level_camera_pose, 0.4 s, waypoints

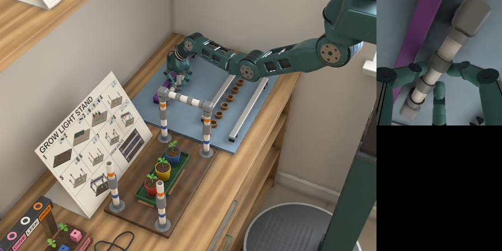R -44 1277 1498, 0 100 0, 89 0 -46, 27, tips 0 -26 153, 17 10 151, -17 10 152. Base. Camera 1327, 0 71 70, 100 0 0
R489819624500600500589500454027t500500500i500500500m500500500 B500500500

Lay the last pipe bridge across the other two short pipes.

R489817624500600500589500454010t500514495i491494496m510493495
